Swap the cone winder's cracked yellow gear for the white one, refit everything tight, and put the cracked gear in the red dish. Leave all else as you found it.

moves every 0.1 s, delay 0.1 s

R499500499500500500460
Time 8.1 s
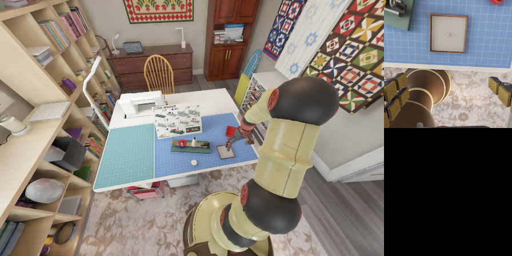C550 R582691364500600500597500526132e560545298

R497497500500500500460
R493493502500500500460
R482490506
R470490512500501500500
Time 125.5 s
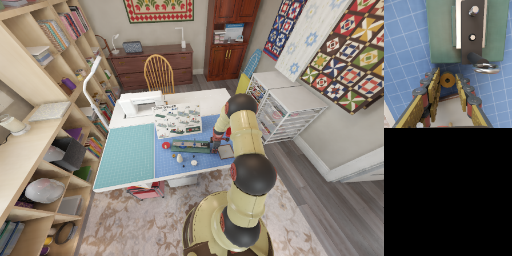C550 R553740386500600500507500600031e550581335

hold
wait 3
R499500499
hold
hold
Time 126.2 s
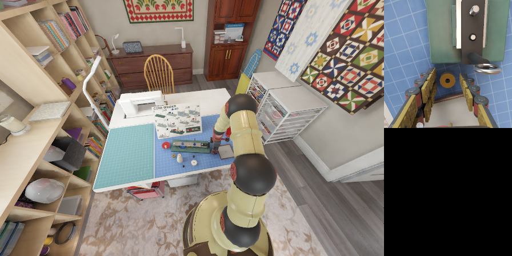C550 R552740386500600500507500600042e549581335

R500498499
R500492499
R500482499500502500500
R499468500500506500500
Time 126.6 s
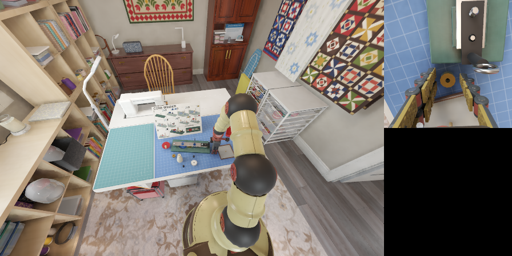C551 R552739386500600500507500600042e549580334

R497457501500513500500
R494454502500525499500
R492458502500536500500
R490466504500546500500
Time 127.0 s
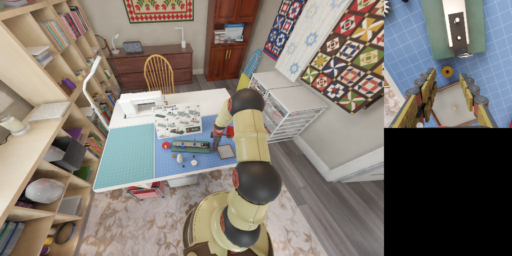C550 R551723387500600500526500597042e548569327

R489474505500551500500
R488480506499555500500
R487485506500556500500
R488490505500557500500
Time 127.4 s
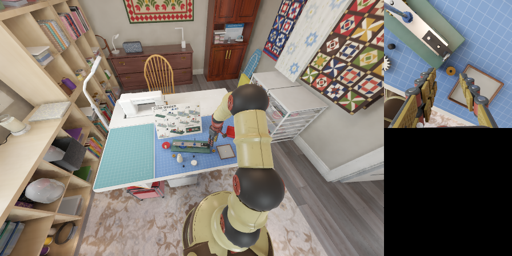C550 R547711389500600500582499558042e546563321

R488494504500558501500
R488497505500559501500
R488501505500559500500
R487504505500558500500
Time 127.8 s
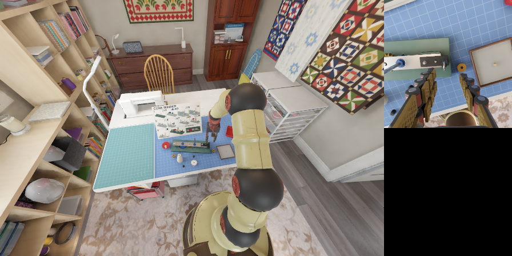C550 R542708391500600500598500479042e543562321

R487507505501558500500
R488511505501557500500
R489517504501555500500
R490523504501551501500
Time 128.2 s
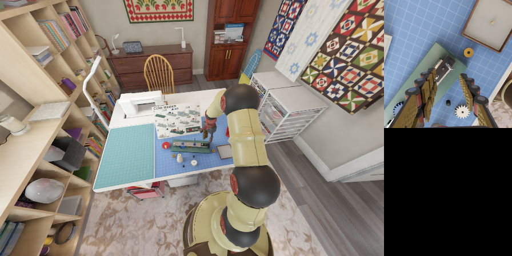C550 R537710394501600500552499414042e541564324

R491526503501541501500
R495525501500526500500
R498519500500513500500
R500510499
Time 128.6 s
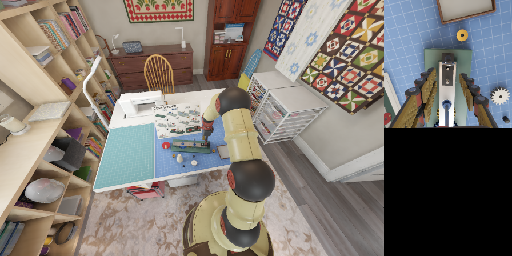C550 R533720395501600499496499400042e539571329

R500503499
hold
hold
R500509499
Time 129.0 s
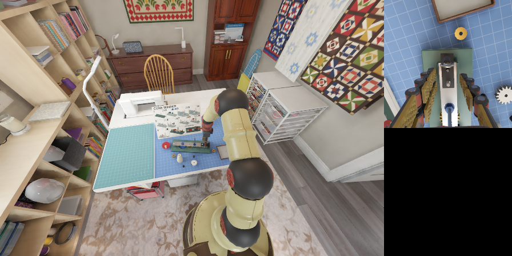C550 R533722396500600500492500400042e538572330

R501517500
R501520499
R500515501
R500509499
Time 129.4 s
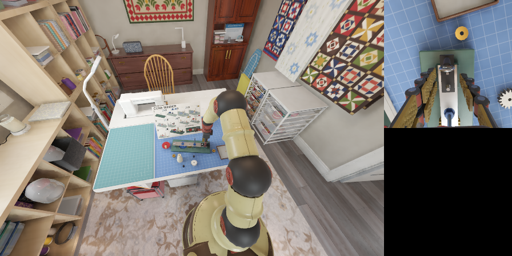C550 R533728396500600499492499400042e538576333

hold
hold
hold
R500500499501500500474
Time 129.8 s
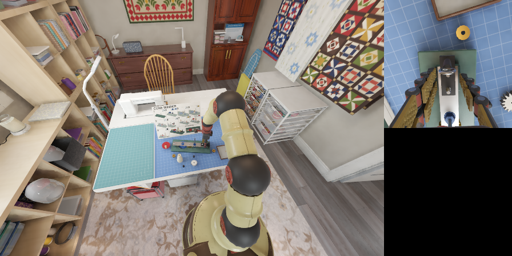C550 R533730396500600500492500400042e538577334

hold
R500500499500500500500
hold
R501501500
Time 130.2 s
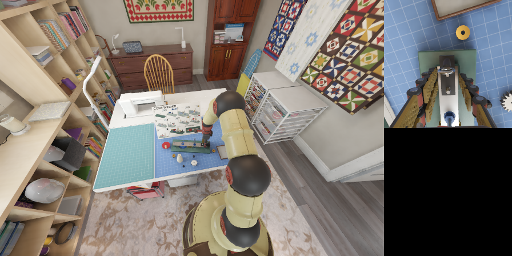C550 R533730395500600500492500400036e538577334

hold
hold
hold
hold
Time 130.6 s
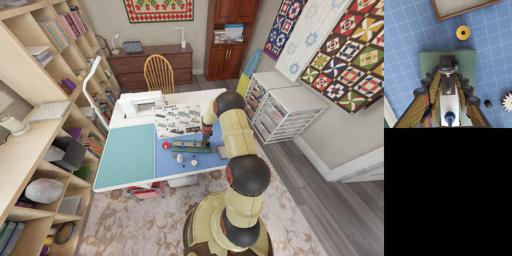C550 R533730396500600500492500400026e538577334

hold
R500500499
R500496499
R500491499
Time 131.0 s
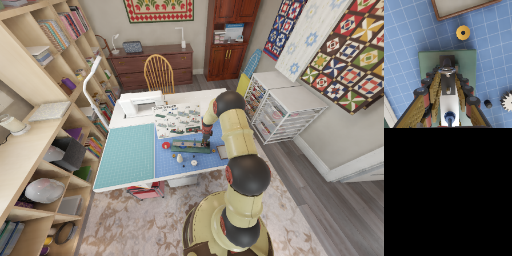C550 R533730396500600500492500400025e538577334

R501486499
R500483498
R499484492
R497488483
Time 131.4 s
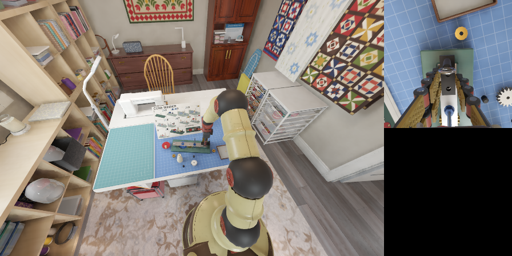C550 R533724395500600500492500400025e538574331

R496498469
R494506461
R492515455
R492520455
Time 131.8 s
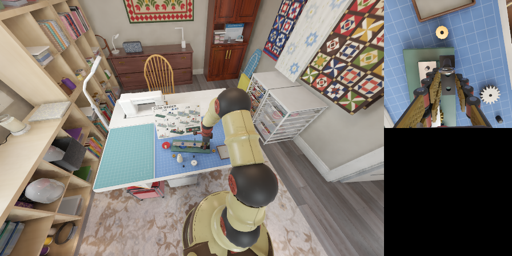C550 R531723383500600500492500400025e537568325

R493525457
R494526462
R496525472500500501500
R498523482
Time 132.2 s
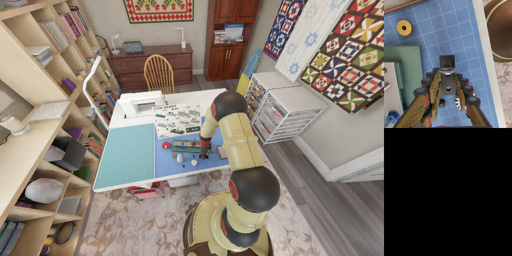C550 R528733367501600500492500400025e534570323

R500518492
R501513497
R501508500
R500506499
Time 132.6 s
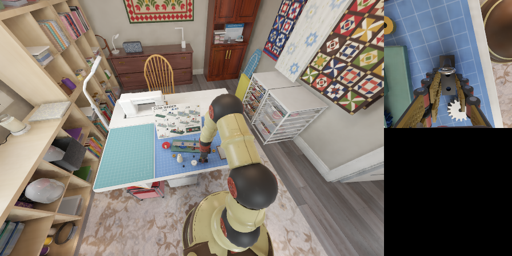C550 R527740364500600500492500400025e533574325

R500505499
hold
R501503499
hold
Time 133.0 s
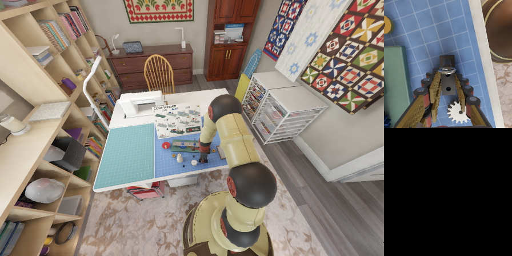C550 R527741364500600500492500400025e533575327

hold
R501501500500500500500
hold
hold
hold
R501500499
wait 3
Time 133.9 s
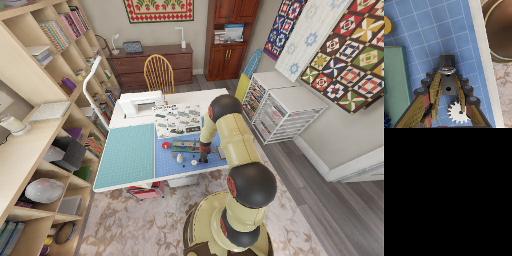C550 R527741364500600500492500400025e533575326

R500501499500500500529
R500502499
R501503499
hold
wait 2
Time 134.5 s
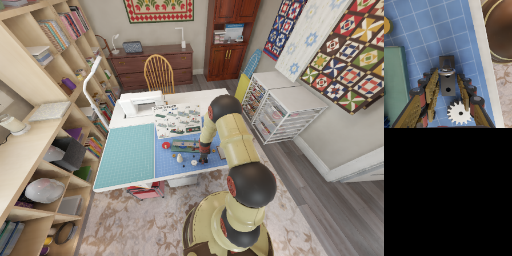C550 R527741364500600500492500400038e533576327

hold
hold
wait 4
R500500499
R500497499
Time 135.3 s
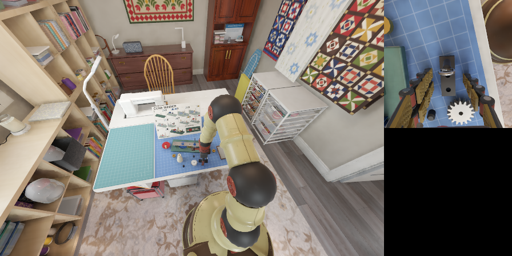C550 R527741364500600500492500400054e533576327

R501493499
R501487500
R500481501
R496470506
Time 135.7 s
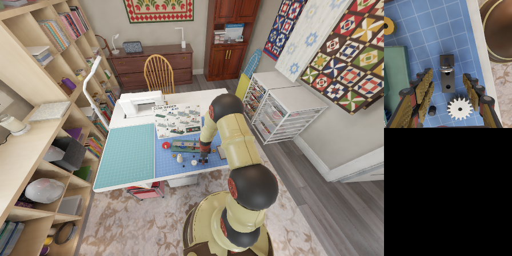C550 R527737364500600500492500400054e533573325

R491462512
R486456519
R482456523
R480457527
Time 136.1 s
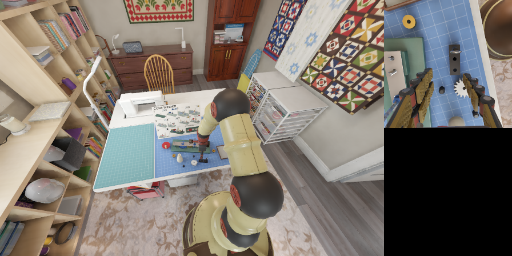C550 R523721370500600501492501400054e533564318

R478461529
R476464532500500501500
R474470534
R473483536
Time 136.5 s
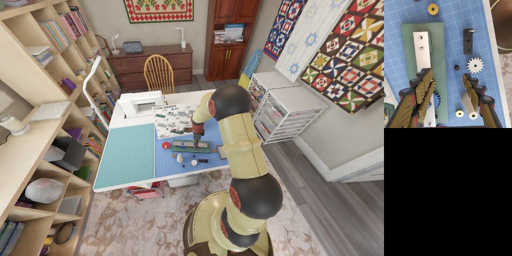C550 R513705382500600500492500400054e531559314

R474499535
R478522529
R484538521
R492548511
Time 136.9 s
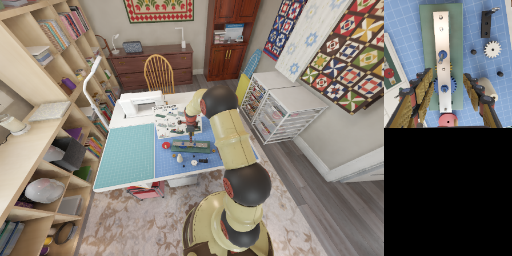C550 R504707396500600499492499400054e526564322

R497545505
R500536501
R500524500
R501512499
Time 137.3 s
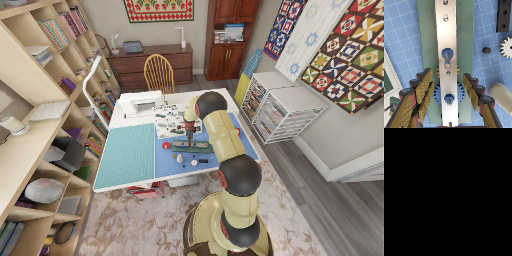C551 R502723398500600500492500400054e522576331

hold
hold
hold
hold
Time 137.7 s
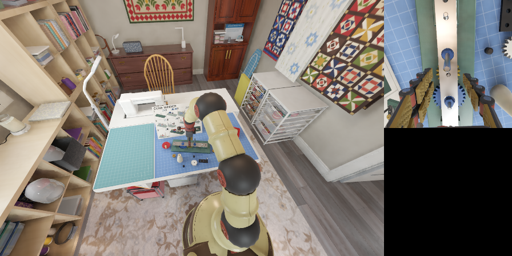C550 R502725398500600500492500400054e522577332

hold
hold
R502501499
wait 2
R501500499
hold
R501504499
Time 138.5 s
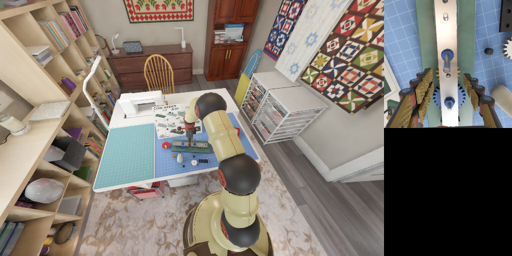C550 R502725398500600500492500400054e522578332

R501512499500501500500
R501516499
R501515499
R500508500
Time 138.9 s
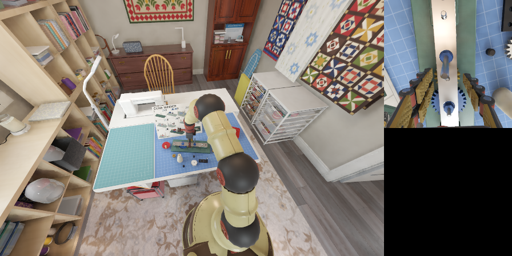C551 R502730398500600500491500400054e521580334

R501504499
hold
hold
R501500499500500500473
